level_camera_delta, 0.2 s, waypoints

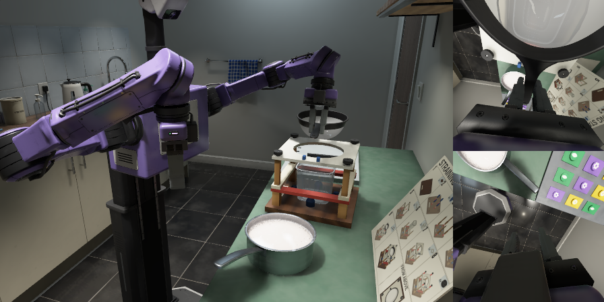R -107 276 640, 0 100 0, 16 0 -99, 42. L 272 280 1003, -13 95 -28, 93 2 -37, 21. Base. Camera 578, -1 32 95, 100 2 0

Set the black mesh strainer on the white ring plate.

R500500499500500500500 L475511462495505500479 B500500500
